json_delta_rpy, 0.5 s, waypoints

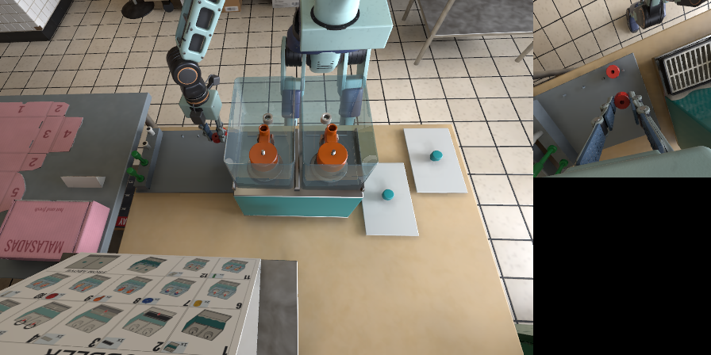R 363 -382 89, 0 1 -100, 13 99 1, 30. Base. Camera 827 -144 780, -41 -8 -91, -4 100 -7

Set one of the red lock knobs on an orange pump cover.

{"arm": {"position": {"x": 52.7, "y": 27.5, "z": 135.5}, "rotation": {"roll": -0.4, "pitch": -0.1, "yaw": 34.8}, "grip": 0.00}, "base": {"forward": 0.0, "left": -0.2, "turn_left": 0.0}}
